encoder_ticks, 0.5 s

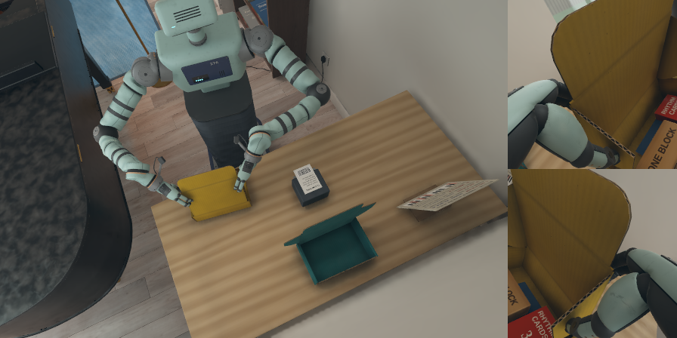R joints 44 59 -26 103 96 -62 31, 554 -194 170, 1 40 -92, 88 44 20, 48, tips 12 9 104, 18 70 105, 4 69 105. L joints 70 49 -59 106 66 -56 75, 548 15 170, 3 -40 -92, -90 38 -20, 47, tips 12 -9 105, 18 -69 105, 3 -68 105. Torso joints 223. Base. Camera 987 101 1250, -40 -1 -92, 21 97 -11
2548,2725,1755,3217,3139,1343,2404,48,12,9,104,18,70,105,4,69,105,2849,2601,1377,3254,2795,1411,2901,47,12,-9,105,18,-69,105,3,-68,105,223,0,0,2048

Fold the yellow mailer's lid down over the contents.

2424,2710,1806,3286,3066,1428,2332,49,14,8,105,17,69,106,4,71,105,2753,2598,1386,3329,2620,1438,2944,50,14,-8,105,18,-71,105,3,-71,105,222,0,0,2048
